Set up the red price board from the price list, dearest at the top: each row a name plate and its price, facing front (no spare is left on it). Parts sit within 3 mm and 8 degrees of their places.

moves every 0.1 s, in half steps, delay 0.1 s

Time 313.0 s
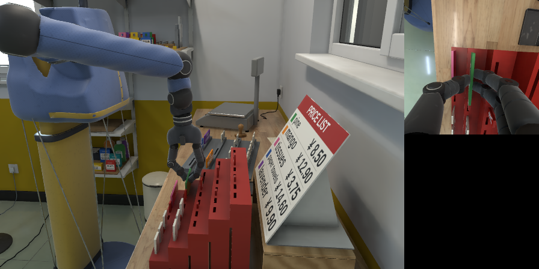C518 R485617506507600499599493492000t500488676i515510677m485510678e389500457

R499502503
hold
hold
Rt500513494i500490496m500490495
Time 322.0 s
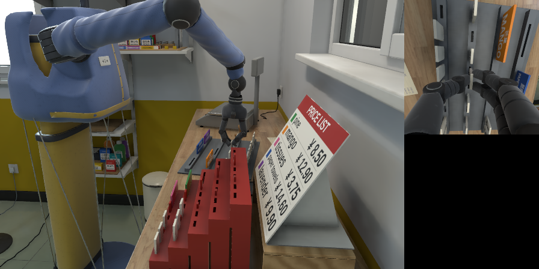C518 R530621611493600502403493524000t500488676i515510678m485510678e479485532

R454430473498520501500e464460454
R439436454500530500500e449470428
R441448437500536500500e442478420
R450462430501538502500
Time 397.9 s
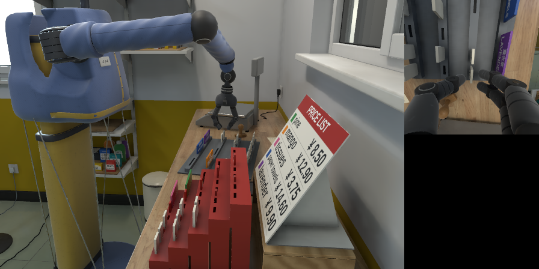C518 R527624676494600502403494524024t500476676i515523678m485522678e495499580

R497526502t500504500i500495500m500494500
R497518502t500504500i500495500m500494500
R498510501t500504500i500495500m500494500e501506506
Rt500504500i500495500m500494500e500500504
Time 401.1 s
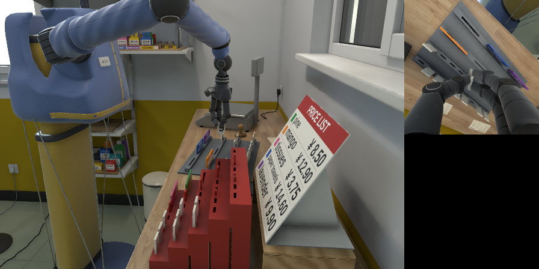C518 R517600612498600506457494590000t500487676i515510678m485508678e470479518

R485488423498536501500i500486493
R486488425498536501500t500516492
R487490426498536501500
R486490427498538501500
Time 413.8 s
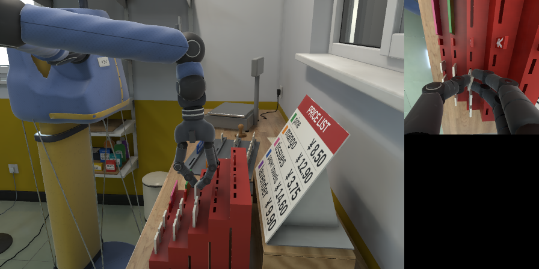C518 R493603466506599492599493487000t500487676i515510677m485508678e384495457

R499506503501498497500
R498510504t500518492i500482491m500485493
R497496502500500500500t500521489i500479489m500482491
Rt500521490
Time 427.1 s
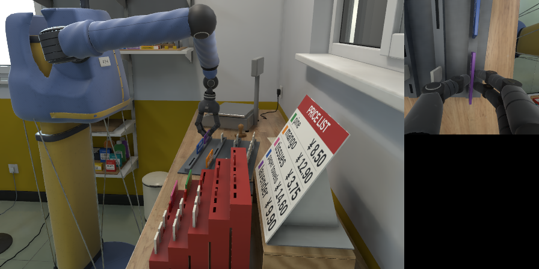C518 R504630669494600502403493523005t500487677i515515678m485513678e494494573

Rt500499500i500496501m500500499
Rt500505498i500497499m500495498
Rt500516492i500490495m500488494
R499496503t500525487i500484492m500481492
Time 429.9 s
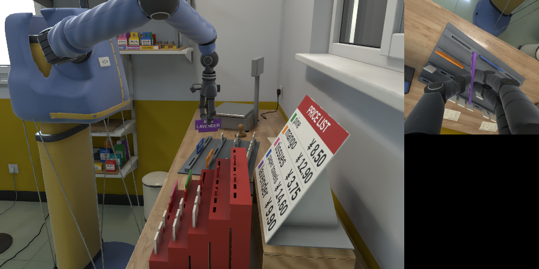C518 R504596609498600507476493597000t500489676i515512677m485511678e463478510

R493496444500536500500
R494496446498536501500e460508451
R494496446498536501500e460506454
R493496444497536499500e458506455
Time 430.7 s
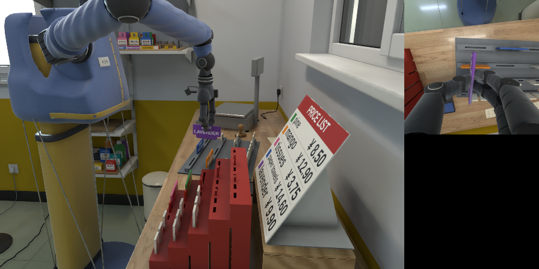C518 R501596584502600507531493595000t500489676i515512677m485511678e445480491

R493496444498536501500
R495494443499538498500
R495494443499538498500
R495494443500536500500e455508466
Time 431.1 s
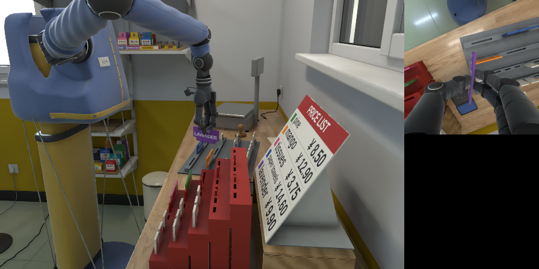C518 R500596570504600506556493582000t500489676i515512677m485511678e436479483

R495494443498536501500e456506468
R494494441498536501500e453508467
R495494440498538501500e454512469
R497494439497538499500e454512469
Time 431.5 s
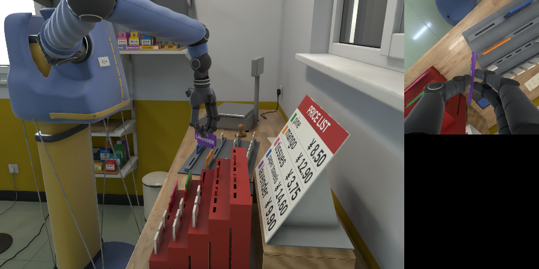C518 R499595557505600505576493564000t500489676i515512677m485511678e426480476

R496494438499536498500e453514471
R495494436500536500500e451512471
R494494434498538501500e455508475
R495494431498538501500e458490483
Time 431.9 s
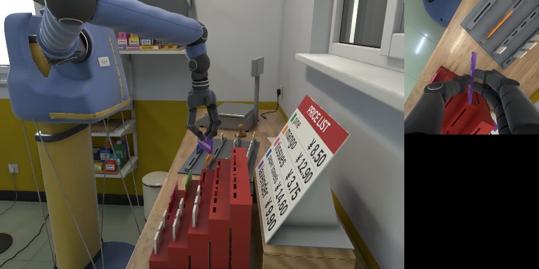C518 R499594543506600503591493540000t500489676i515512677m485511678e416482470

R497496430497536499500e456484484
R496496429497536499500e454498480
R495498424500536500500e456514479
R496500421500534500500t500524487i500481491m500480491e458518480
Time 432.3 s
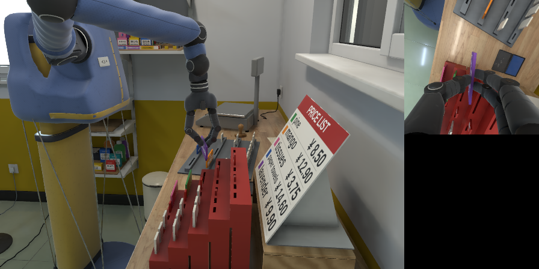C518 R498594527507600501599493513000t500489676i515512677m485511678e407481467

R495506427497530499500e464520482
R496512438497518499500e470520485
R499518450e476522486
R499520470498502501500e488516491
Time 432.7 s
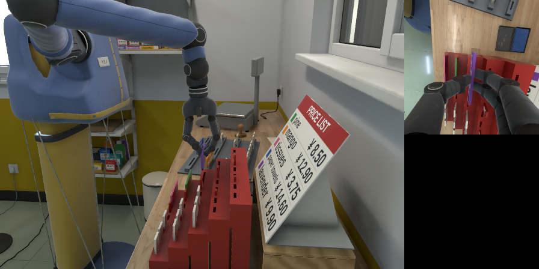C518 R497596510507600500599493492000t500489676i515512677m485511678e399484463

R498518489e497514495
R498512501e498508497
R498506504499500498500e496506498
hold
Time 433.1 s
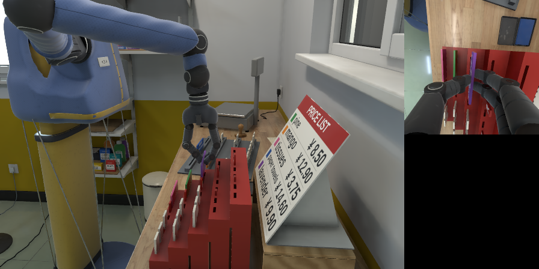C518 R497601505506600499599494492000t500489676i515512677m485511678e398487462

R497498502
hold
hold
hold
R498500501500498500500
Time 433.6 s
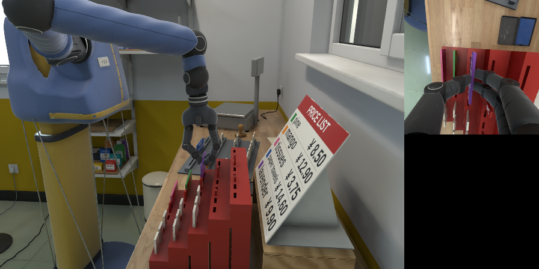C518 R497601505507600499599493491000t500489676i515512677m485511678e397487462

R498504497500496500500
R498506497
R498508501
R498508504
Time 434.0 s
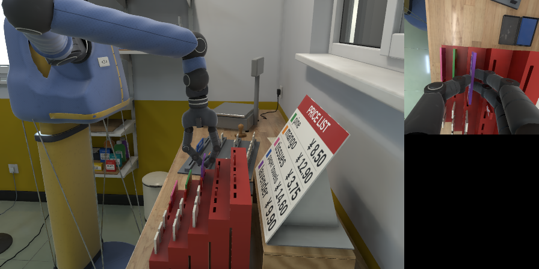C518 R497603505507600499600493493000t500489676i515512677m485511678e397487462

R498506504
R499506503
R499508503
R499508503
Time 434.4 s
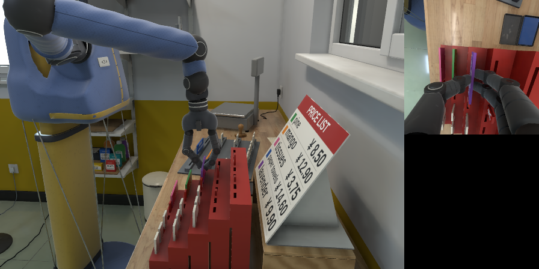C518 R497605505507600499600493493000t500489676i515512677m485511678e398488462

R498506504
R498506504
R498504504
R499502503
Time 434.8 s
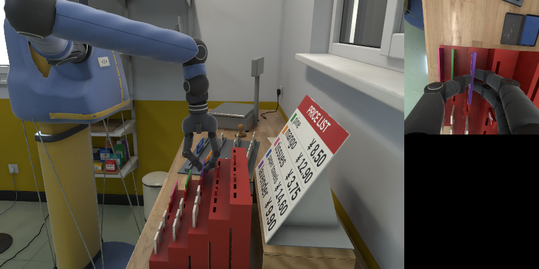C518 R497607505507600499600493493000t500489676i515512677m485511678e398490462

hold
R498500501
Ri500480490
hold
Rt500514494i500489495m500489496
R498498501t500501500i500499500m500499500
R498496501t500499500i500501500m500501500
R497496502t500498500i500502500m500502500
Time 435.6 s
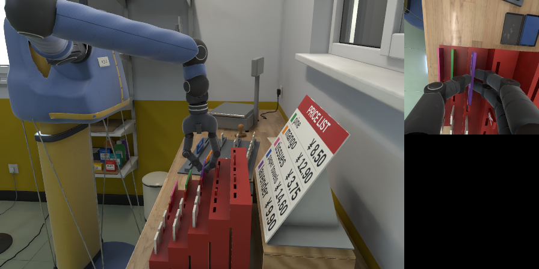C518 R497607505507600499600493493002t500488677i515513678m485512678e398490462

R497492502t500497499i500503499m500503499
R498484501t500492500i500507500m500507500
R500472504t500488500i500510500m500510500
R502458511500498500500i500507500e497482502
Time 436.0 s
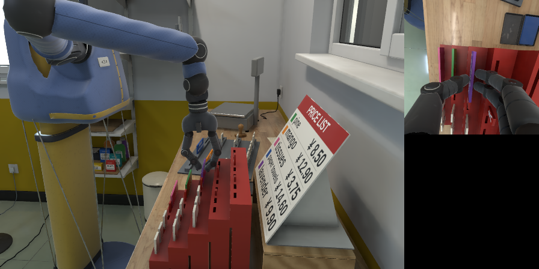C518 R497605504507600499600493493013t500482676i515518678m485517678e398489461

R506452522500490500500t500495500i500504500e507474508
R513458539500478500500
R519472553500470500500
R524480558498466501500
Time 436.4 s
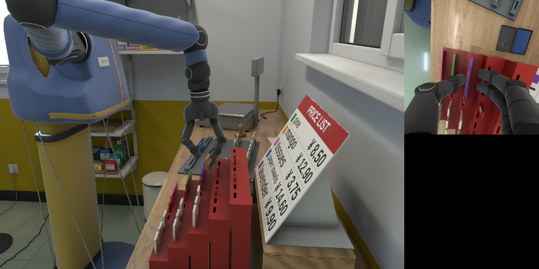C518 R500597512508600501599492507026t500475677i515523678m485524678e401484464

R524486558500464500500
R524492558501462502500e541488518
R522494554500462500500e543486522
R521496552500462500500e540488521
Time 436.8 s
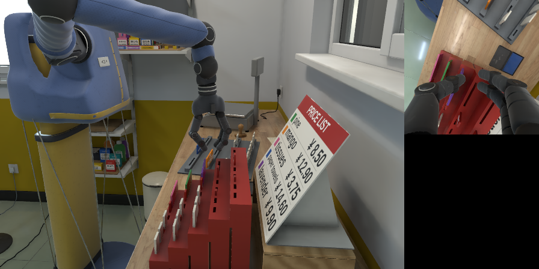C518 R505595522506600502595493531026t500475677i515523678m485524678e409481467

R520498551500462500500
R520500551500462500500
R522500550502462499500
R521502548502464499500
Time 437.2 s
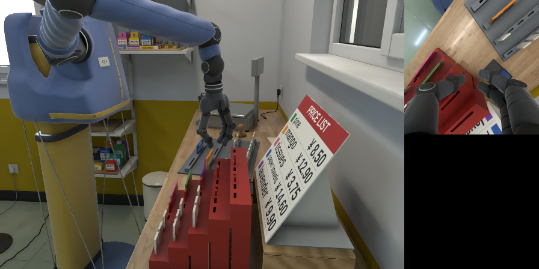C518 R510595533505600504582494557026t500475677i515523678m485524678e418478472

R520504546500464500500
R520504546500462500500e540494525
R520506546500462500500e537492525
R519506545500464500500e537498525
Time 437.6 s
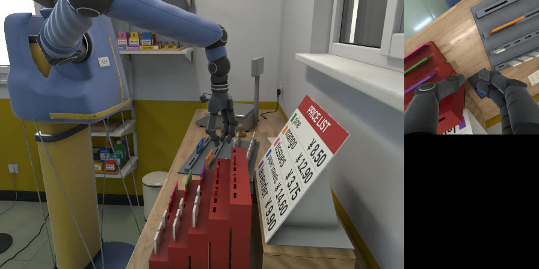C518 R515597542504600505563493578026t500475677i515523678m485524678e427477478

R519508545500462500500e537500525
R519508545502462499500e538502526
R519508545502464499500e537498527
R519508545500464500500e537498527
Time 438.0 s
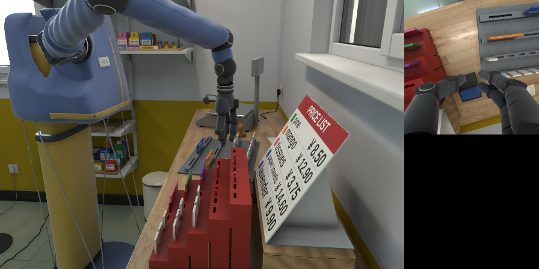C518 R520599552502600507538493592026t500475677i515523678m485524678e435475484

R521506544499462498500
R521506544499462498500
R519506545500464500500
R519506545500464500500
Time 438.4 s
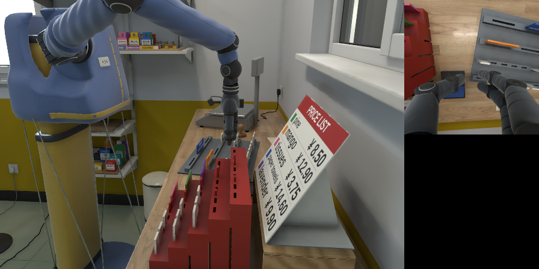C518 R524601561500600506511494599026t500475677i515523678m485524678e444475491

R519506545502462499500
R521506544502462499500e535496537
R519506545500462500500
R520506546499462498500
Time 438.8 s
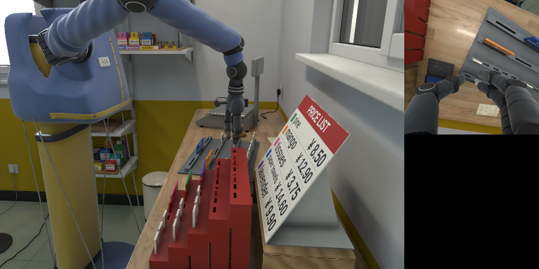C518 R529603570498600507483493598026t500475677i515523678m485524678e452474499

R519506545499464498500
R519506545500464500500
R520508546500462500500
R520508546500462500500
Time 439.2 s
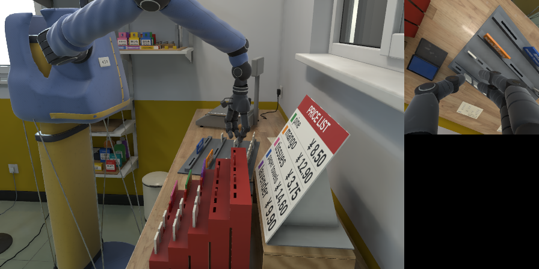C518 R534605579496600506456493589026t500475677i515523678m485524678e460473509

R520506546500464500500e535496549
R521506548501464497500e535494552
R522508550501462497500
R522510550500462500500
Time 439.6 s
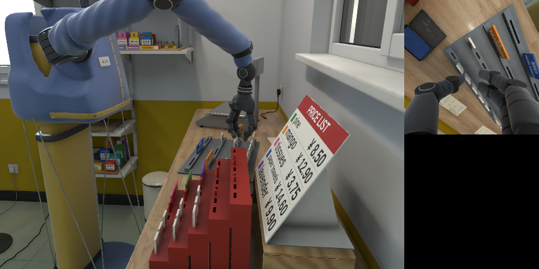C518 R538608589495600505432493573026t500475677i515523678m485524678e468471520

R523510551500462500500
R524510553499464498500
R523512556499464498500
R524514558500462500500
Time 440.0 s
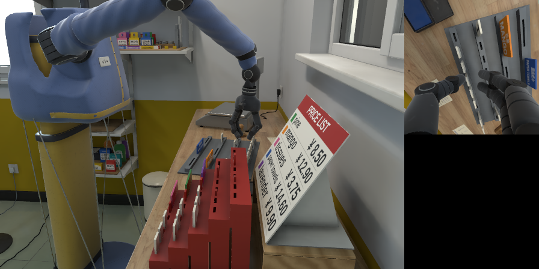C518 R544610600494600503415493551026t500475677i515523678m485524678e475471532

R525518559500464500500e534510571
R526522557499466498500e531512570
R524524553501474497500e529518562
R521530548502486499500
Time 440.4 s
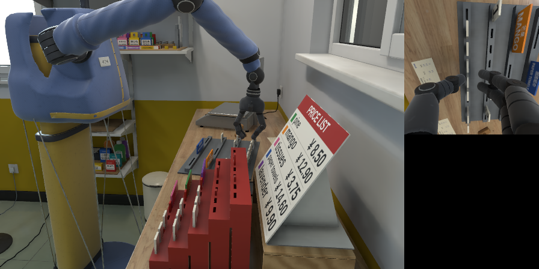C518 R550615612493600501404493527026t500475677i515523678m485524678e482473547

R515530538
R508526521499498498500e516540516
R503518510e509536499
R500512504e507536492
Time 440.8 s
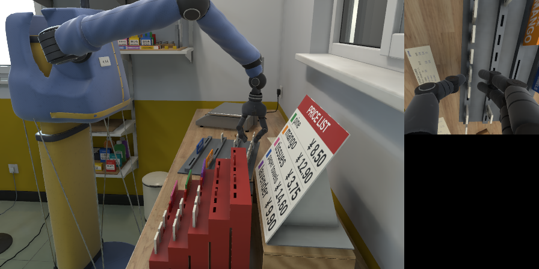C518 R553622618493600501403493523026t500475677i515523678m485524678e487480554

R498504504e505528493
Re503516498
hold
hold
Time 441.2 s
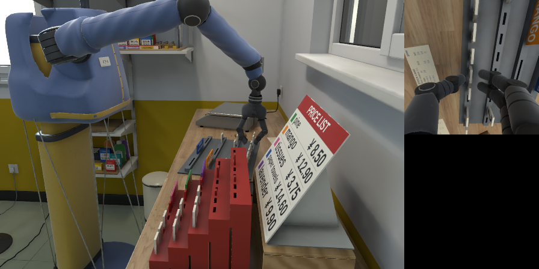C518 R553623618493600501403493523026t500475677i515523678m485524678e487483553

hold
R498508501t500503500i500498501m500497500
R500518500t500505500i500496501m500495500
R499524503t500505500m500495500
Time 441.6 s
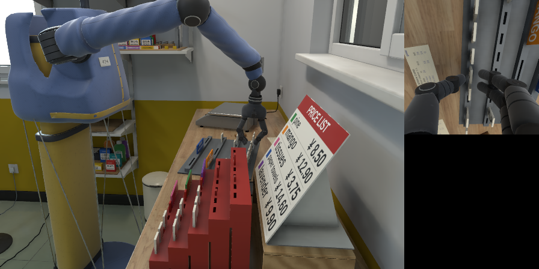C518 R553625618493600501403493523024t500476677i515523678m485523678e487483553

R499524503t500505500i500494500m500495500
R498518504t500505500i500494500m500495500
R498508504t500505500i500494500m500495500
R499502503t500505500i500494500m500495500
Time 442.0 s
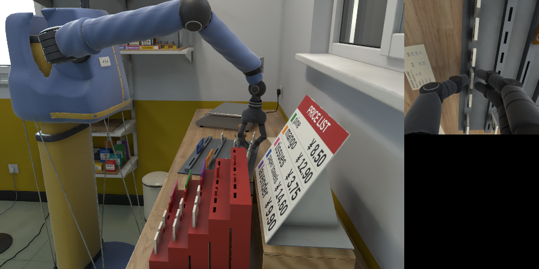C518 R553629618493600501403493523011t500483677i515516679m485516678e488487554

Rt500505500i500494500m500495500
Rt500505500i500494499m500495500
Rt500501500i500498499m500499500
Rt500510495i500492496m500493496
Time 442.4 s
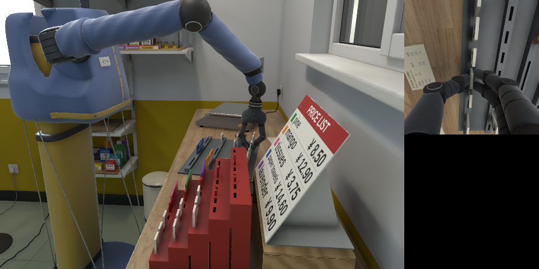C518 R553630618493600501403493523003t500487677i515512679m485512679e488488554

Rt500519490i500484493m500485493
R497494502t500526485i500479490m500480490
R497490502t500524486
R499484503t500524487
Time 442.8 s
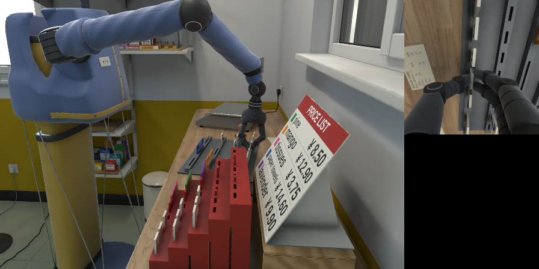C518 R553629618493600501403493523000t500489676i515511678m485511677e488487554

R499476503
R498464501i500479490
R497454499500502500500
R500442493500504500500e490466494
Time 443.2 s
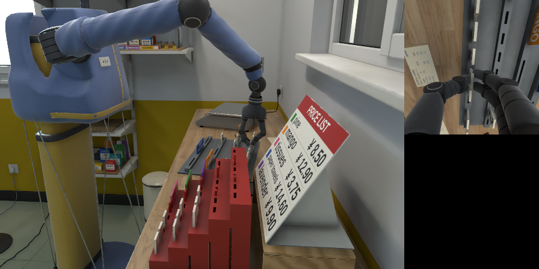C518 R553624618493600501403493523000t500489676i515511678m485511677e487484553

R502430480500508500500
R505426453500518500500
R505432428501528502500
R503452410501534502500
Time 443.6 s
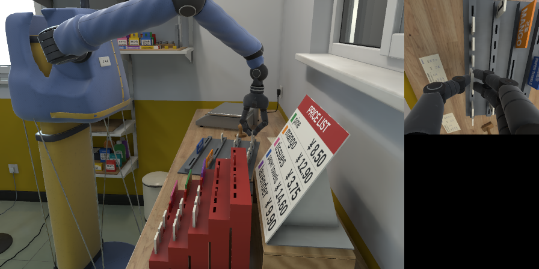C518 R554609610494600502406494533000t500489676i515511678m485511677e483475547

R500470405498536501500e471496438
R493482407498538501500e470502436
R484488417500538500500e468508433
R474490420500538500500e464510430
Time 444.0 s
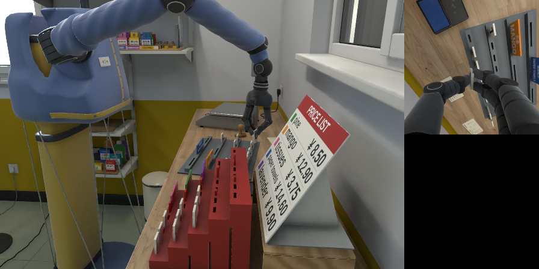C518 R554604590494600504418493557000t500489676i515511678m485511677e475473532

R468488424498538501500e460508431
R459486429498538501500e457508430
R453486435498538501500e453506430
R449484440500538500500e449504432
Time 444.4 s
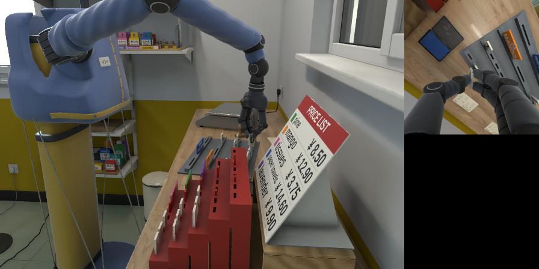C518 R546602573496600505438493578000t500489676i515511678m485511677e466474516

R446482446500538500500
R445480449501538502500
R445480449499538503500
R447480448498538501500
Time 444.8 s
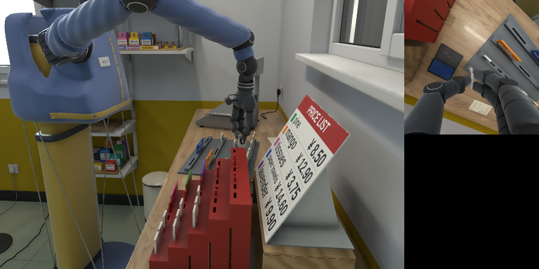C518 R535598560498600507463493593000t500489676i515511678m485511677e453474500

R448478449500536500500e440504445
R448476447501536502500e437500447
R452476445501538502500e441502453
R457478442499538503500
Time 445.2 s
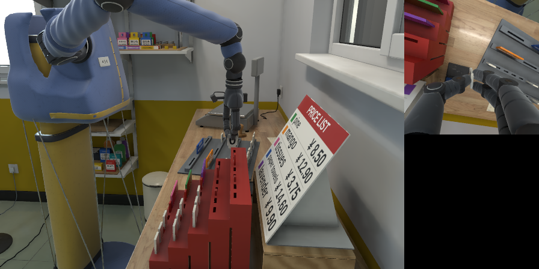C518 R524594548500600507491493599000t500489676i515511678m485511677e439474487

R461478441498538501500
R467478438498538501500
R470478436500538500500
R475478433500538500500e447506468
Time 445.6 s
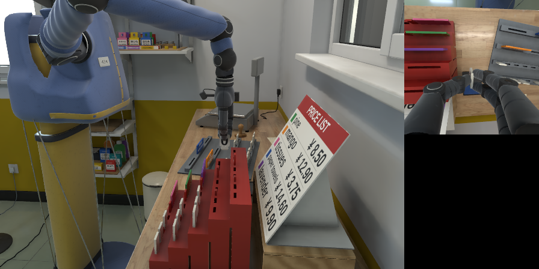C518 R516590534502600507519493598000t500489676i515511678m485511677e426475478

R478478434498538501500e452504472
R484478433498538501500e455508475
R485480430500538500500e456510477
R487482429500538500500e457510478
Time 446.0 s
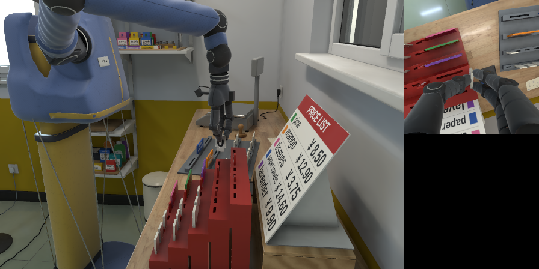C518 R512586519503600506547493588000t500489676i515511678m485511677e414476471

R489482430498538501500e464510482
R490482427498538501500e468510484
R493482428498538501500e471508487
R494486425498538501500e471512487
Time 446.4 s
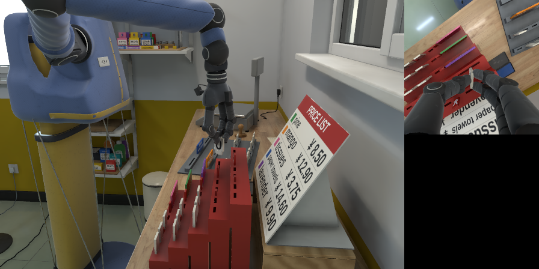C518 R510582503505600506570493571000t500489676i515511678m485511677e405477467

R494486425498538501500e477514488
R494486422498538501500e475508489
R494488422497536499500
R495492420497538499500
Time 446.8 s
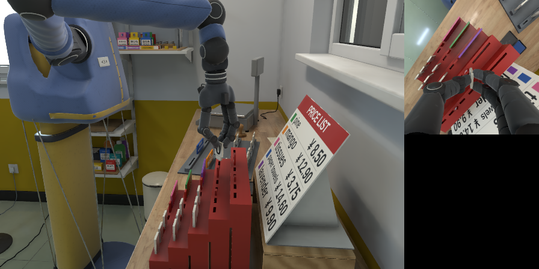C518 R509580485506600504587493548000t500489676i515511678m485511677e399479464

R494492418499538498500
R493496416500538500500e487510494
R491500413498538501500e491506496
R491504408497538499500
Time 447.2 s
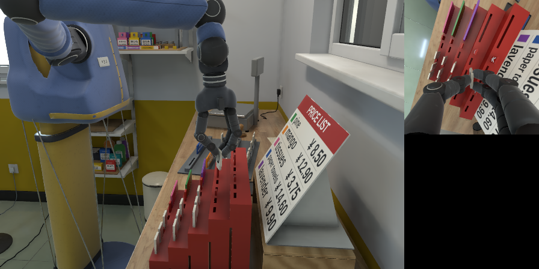C518 R507580466507600503597493521000t500489676i515511678m485511677e394481462

R487510406497536499500
R485516407498534501500
R486522416498526501500e503516498
R486524432497514499500e503514498
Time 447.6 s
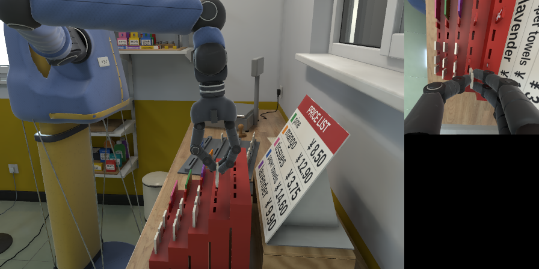C518 R505583445506600501600494495000t500489676i515511678m485511677e393485461

R489522449e503514498
R493520472
R496520489
R497514499
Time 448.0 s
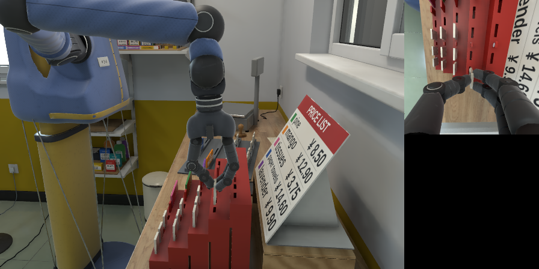C518 R503589435507600500599493492000t500489676i515511678m485511677e392487460

R497506502
hold
hold
hold
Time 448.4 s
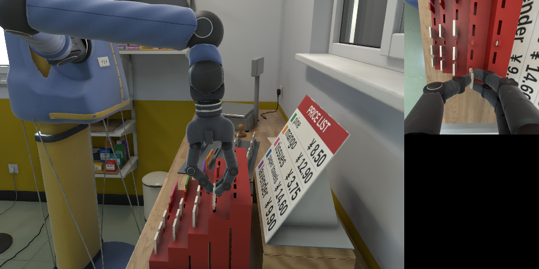C518 R503591435507600500599493492000t500489676i515511678m485511677e392488460

hold
hold
R500494504
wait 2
R498496504
hold
R498496504500502500500
